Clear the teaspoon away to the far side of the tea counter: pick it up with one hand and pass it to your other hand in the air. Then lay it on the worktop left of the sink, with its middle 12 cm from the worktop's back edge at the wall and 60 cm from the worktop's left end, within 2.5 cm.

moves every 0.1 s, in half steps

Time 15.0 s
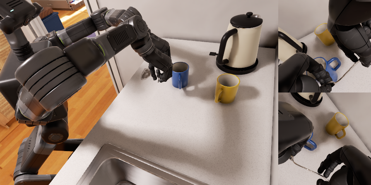C544 R497615384479598504597521489007t515535624i524558625m506557625r490540566l479539560e446549315 L501618406498599490403501524000t515460624i523448625m507448625r490457556l478458551e435587482

Rt500504500i500495500m500495500
Rt500504500i500495500m500495500
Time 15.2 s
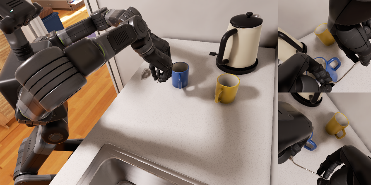C544 R497615383479598504597521489002t515538624i524555626m506554625r490540566l479539560e446549315 L501618406498599490403501524000t515460624i523448625m507448625r490457556l478458551e435588482

Rt500504500i500496500m500496500
Rt500505499i499498499m500498499l500500499
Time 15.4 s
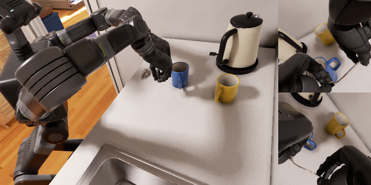C544 R497615383479598504597521489000t515538625i524553626m506553626r490540566l479539560e446549315 L501618406498599490403501524000t515460624i523448625m507448625r490457556l478458551e435588482

Rt501513495i498495497m500495496r500500497l500500498
Rt502520491i497492496m499492495l501500497
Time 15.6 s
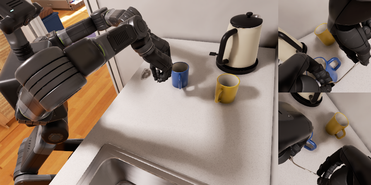C544 R497615383479598504597521489000t515539625i524553625m506553625r490540566l479540559e446549315 L501618406498599490403501524000t515460624i523448625m507448625r490457556l478458551e435588482

Rt502520491i498491496m499491495r500500497
Rt502520492i498490496m499490495r500500497l501500497
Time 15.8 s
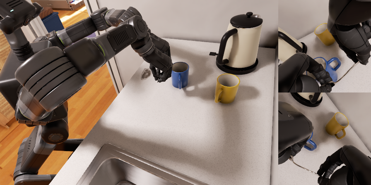C544 R497615383479598504597521489000t515541624i523553625m506553625r490540563l479540557e446549315 L501618406498599490403501524000t515460624i523448625m507448625r490457556l478458551e435588482

Rr500500497 Lt501492497i499505498m499505498
Rr500500497l500500498 Lt500501500i500501500m500501500
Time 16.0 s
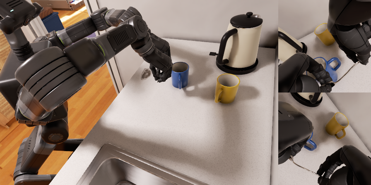C544 R497615383479598504597521489000t515540624i524552625m506552625r490540561l479540556e446549315 L501618406498599490403501524000t515460624i523448625m507447625r490457556l478458551e435588482

Rr500500497l500500498 Li500499500m500499500
Lt500501500i500498500m500498500
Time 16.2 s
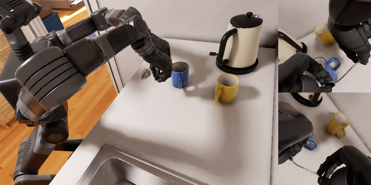C544 R497615383479598504597521489000t515541624i524552625m506553625r490540560l479540554e446549315 L501618406498599490403501524000t515462624i524447626m507447626r490457556l478458551e435588482

Rr500501497l500501498 Lt500501500i500498500m500498500
Lt500502500i500497500m500498500
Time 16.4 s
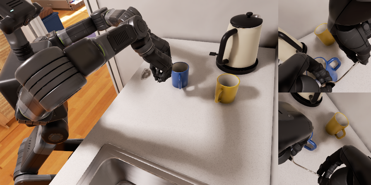C544 R497615383479598504597521489000t515541624i524552625m506553625r490540558l479540553e446549315 L501618406498599490403501524002t515463624i524445626m507445626r490457556l478458551e435588482

Lt500510500i500491499m500491499r500502504l500501503
Rt503519492r500501499l500501498 Lt500514500i500486500m500486499r500501503
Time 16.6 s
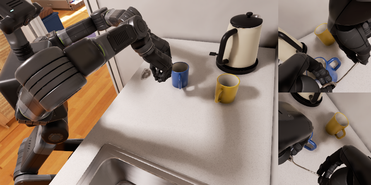C544 R497615383479598504597521489000t515541624i524553625m506552625r490541557l478541552e446549315 L501618406498599490403501524008t515465624i524442625m507442625r490457557l478458551e435588482

Lt500511500m499488500r500502507l501502506
Lr500501504l500501504
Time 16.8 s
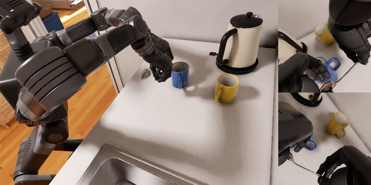C544 R497615383479598504597522489000t515541624i524553625m506552625r490541557l478541551e446549315 L501618406498599490403501524027t515475624i524433626m507432625r490458560l478460554e435587482

Ri497489496r499501499 Lr500500504l500500503
Lm500499500r500500502l500500502
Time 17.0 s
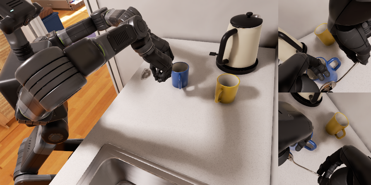C544 R497615383479598504597522489000t515541624i524553625m506552625r490542556l478541551e446549315 L501618406498599490403501524030t515476624i524431626m506431625r490459563l478460557e435587482

R505496493e504510491 L499494504t500504500i500496499m500495500r500500502
R516494477e510526476 L500486512t500510500i500490499m500490500
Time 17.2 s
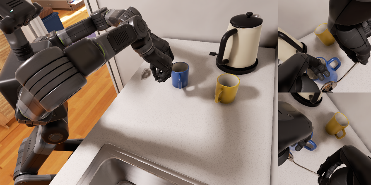C544 R497615383479598504597521489000t515541624i523553626m506552625r490542556l478542551e446549314 L501618407498599490403501524032t515477624i524430625m506429625r490459564l478460558e435587482

R533494455e510536464 L501478526i500490500m500490500r500500502l501500501
R545492437e503534459 L501472540m500494500r500501501
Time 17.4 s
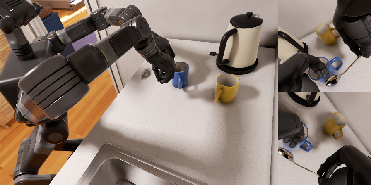C544 R500615379479598504597521489000t515541624i523553626m506552625r490542556l478542551e447553311 L502616409498599490403501524047t515484624i524422625m506422625r490459565l478460558e434587483

R557492423500500498500e497532460 L499474553t500503500r500501501
R563492413500504498500 L499476563l500501501
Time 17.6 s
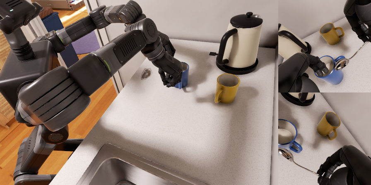C544 R506614372479598504597521489000t515541624i523553626m506552625r490542556l478542551e447556307 L502613413498599490403501524051t515486624i524420625m506420625r490460566l479460559e433586486

R569496408500506498500 L497484562
R570496406501508496500 L498486555
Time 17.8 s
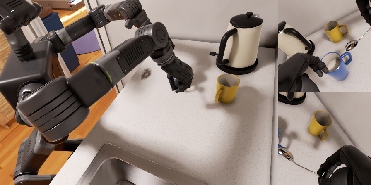C544 R513614363479598505597521487000t515541624i523553626m506552625r490542556l478542551e446559303 L502612419498599490403501523052t515487624i524420625m506420625r490460566l479461560e431586490

R570504404501508496500 L498492543
R568508406501510496500 L497494531
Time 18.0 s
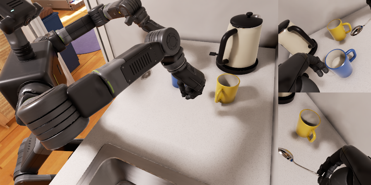C544 R518614356480598506597520485000t515541624i523553626m506552625r490542556l478542551e446561301 L502611423498599490403501524052t515487624i524420625m506420625r490460566l479461560e430586493

R568514406501510496500 L497496519
R569518408501510496500
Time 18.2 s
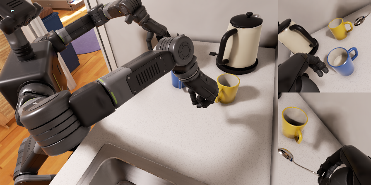C544 R527616344482598507596519482000t515541624i523553626m506552625r490542556l478542551e447563299 L502611426498599490403501524052t515487624i524420625m506420625r490460566l479461560e429586494

R565530411501510496500
R562542416501512496500
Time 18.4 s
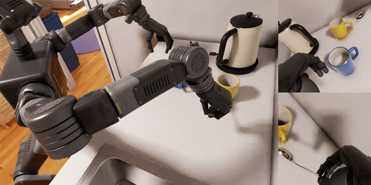C544 R534618335483598509596519479000t515541624i523553626m506552625r490542556l478542551e448566299 L502611426498599490403501524052t515487624i524420625m506420625r490460566l479461560e429586494

R555558423501512494500
R547576433501514494500
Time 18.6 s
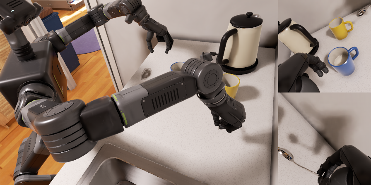C544 R540624328485598510595518475000t515541624i523553626m506552625r490542556l478542551e450569299 L502611426498599490403501524052t515487624i524420625m506420625r490460566l479461560e429586494

R534584451501512494500
R521580472 L496498503
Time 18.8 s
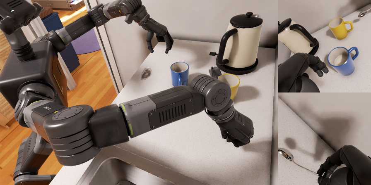C544 R544633322486598511594516471000t515541624i523553626m506552625r490542556l478542551e452573299 L502611426498599490403501524052t515487624i524420625m506420625r490460566l479461560e429586494

R510566486
R501550496e512526500
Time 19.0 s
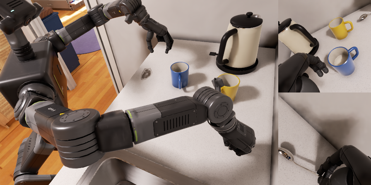C544 R545640320487599511594516470000t515541624i523553626m506552625r490542556l478542551e453576299 L502611426498599490403501524052t515487624i524420625m506420625r490460566l479461560e429586494

R498532500e508520499
R498516500
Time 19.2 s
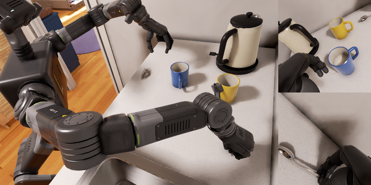C544 R546644320487599511594515470000t515541624i523553626m506552625r490542556l478542551e453578299 L502611426498599490403501524052t515487624i524420625m506420625r490460566l479461560e429586494

R498506500
hold
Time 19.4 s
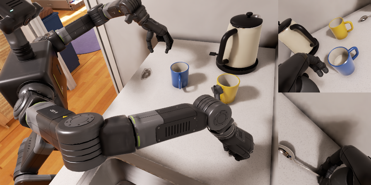C544 R546645320488599511594515470000t515541624i523552626m506553625r490542556l478542551e454578298 L502611426498599490403501524052t515487624i524420625m506420625r490460566l479461560e429586494

hold
Rt501519492i498489495r500501500
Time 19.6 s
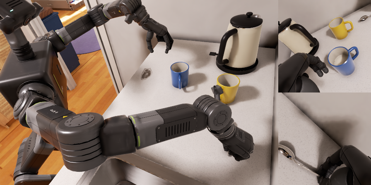C544 R546645320488599511594515470000t515541624i523552626m506553625r490542556l478542551e454578298 L502611426498599490403501524052t515487624i524420625m506420625r490460566l479461560e429586494

hold
hold
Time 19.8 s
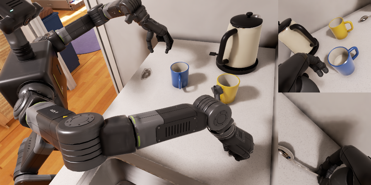C544 R546645320488599511594515470000t515541624i524552625m506553625r490543556l478542551e454578298 L502611426498599490403501524052t515487624i524420625m506420625r490460566l479461560e429586494

hold
R496498503
hold
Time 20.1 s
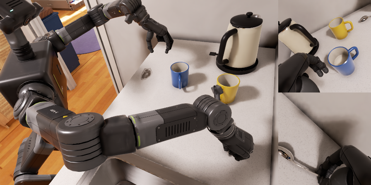C544 R546645320488599511594515470000t515541624i524552625m506553625r490543556l478542551e454578298 L502611426498599490403501524052t515487624i524420625m506420625r490460566l479461560e429586494

R496498503
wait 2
R496496503t501510497i498495498m500495498
Rt501500500i500499500m500499500
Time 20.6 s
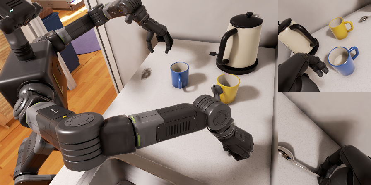C544 R546645320488599511594515470000t515540624i524552625m506553625r490543556l478542551e454578298 L502611426498599490403501524052t515487624i524420625m506420625r490460566l479461560e429586494

R496494503t500499500i500501500m500501500
R498492500t500499500i500502500m500502500
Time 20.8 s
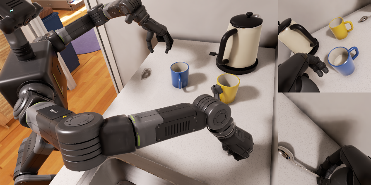C544 R545645320488599511594515470000t515538624i524553626m506554626r490543556l478542551e454578298 L502611426498599490403501524052t515487624i524420625m506420625r490460566l479461560e429586494

R498492500t500499499i500502499m500503499
R498492500t500498500i500503500m500503500
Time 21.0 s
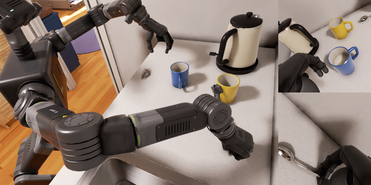C544 R546644320488599511594515470002t515538624i524554625m506555625r490543556l478542551e454578299 L502611426498599490403501524052t515487624i524420625m506420625r490460566l479461560e429586494

R496492503t500492500i500509500m500508500r500498503l500499503
R496490501t500497500i500504500m500503500r500497503
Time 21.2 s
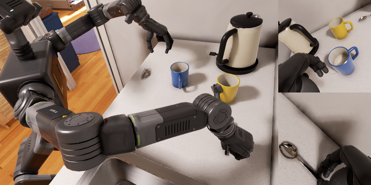C544 R545644320488599511594515470010t515534624i524559625m506560625r490542558l478541552e453578298 L502611426498599490403501524052t515487624i524420625m506420625r490460566l479461560e429586494

R496484501t500493500i500507500m500507500r500498506
R496476501t500489500i500510500m500510500l501499505
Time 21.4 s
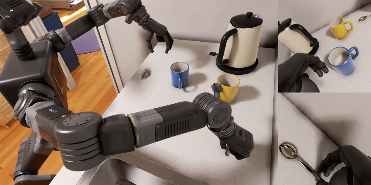C544 R545643320488599511594515470016t515531624i524562625m506562625r490540561l478540554e453577298 L502611426498599490403501524052t515487624i524420625m506420625r490460566l479461560e429586494

R494460503t500484500i499515500m500515500l501500503
R489446504t500482500i499517500m500517500r500500502l500500503
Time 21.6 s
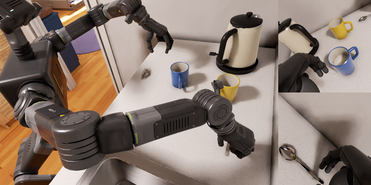C544 R545639320488599511594515470036t515521624i524572625m506572625r490540563l478540557e453576298 L502611426498599490403501524052t515487624i524420625m506420625r490460566l479461560e429586494

R478428504t500484500i500516500m500516500r500500502l500500502
R467416506t500490500i500510500r500500502
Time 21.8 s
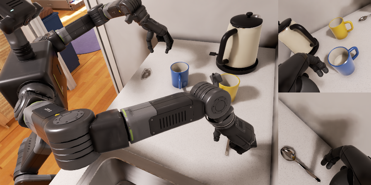C544 R543632320488599511594515470057t515511624i524583625m506583625r490540564l478540558e451574297 L502611426498599490403501524052t515487624i524420625m506420625r490460566l479461560e429586494

R453412509i500505500r500500502
R445418510l501500501e465478474
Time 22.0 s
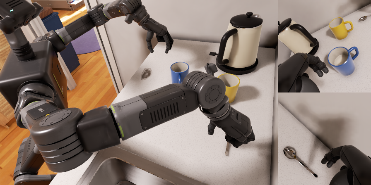C544 R538623321488599511594515470062t515508624i524585625m506585625r490540565l478540558e448570295 L502611426498599490403501524052t515487624i524420625m506420625r490460566l479461560e429586494

R443434510e464486472
R447448510e471492477
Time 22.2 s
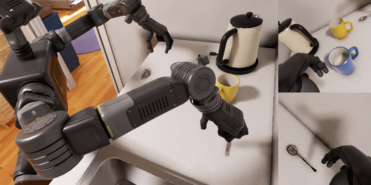C544 R533617322488599511594515470062t515508624i524585625m506586625r490540566l479540559e444569292 L502611426498599490403501524052t515487624i524420625m506420625r490460566l479461560e429586494

R459464508l500499501
R471474507
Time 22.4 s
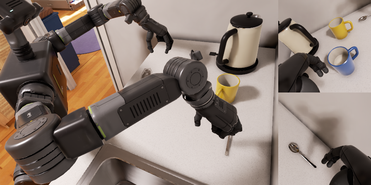C544 R530614323488599511594515470062t515508624i524585625m506586625r490540566l479539560e441568290 L502611426498599490403501524052t515487624i524420625m506420625r490460566l479461560e429587494

R483486505
L496496501
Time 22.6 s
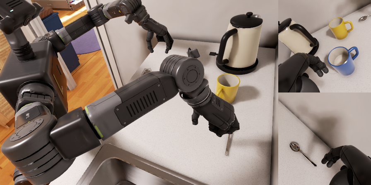C544 R528614323488599511594515470062t515508624i524585625m506586625r490540566l478539560e440568290 L502611426498599490403501524052t515487624i524420625m506420625r490460566l479461560e429586494

hold
hold
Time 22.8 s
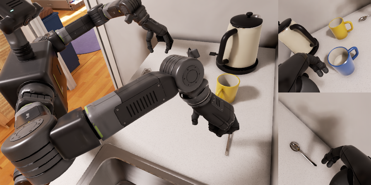C544 R528614323488599511594515470062t515508624i524585625m506586625r490540566l478539560e440568290 L502611426498599490403501524052t515487624i524420625m506420625r490460566l479461560e429586494

hold
hold
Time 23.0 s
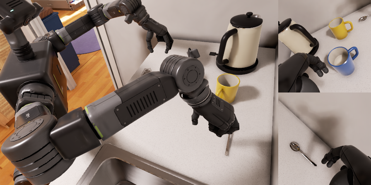C544 R528614323488599511594515470062t515508624i524585625m506586625r490540566l478539560e440568290 L502611426498599490403501524052t515487624i524420625m506420625r490460566l479461560e429586494

hold
hold
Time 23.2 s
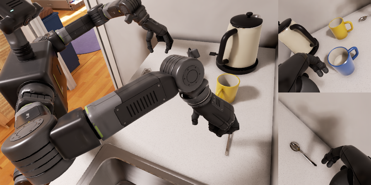C544 R528614323488599511594515470062t515508624i524585625m506586625r490540566l478539560e440568290 L502611426498599490403501524052t515487624i524420625m506420625r490460566l479461560e429586494

hold
hold
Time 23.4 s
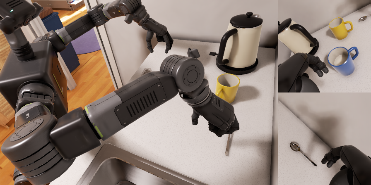C544 R528614323488599511594515470062t515508624i524585625m506586625r490540566l478539560e440568290 L502611426498599490403501524052t515487624i524420625m506420625r490460566l479461560e429586494

done
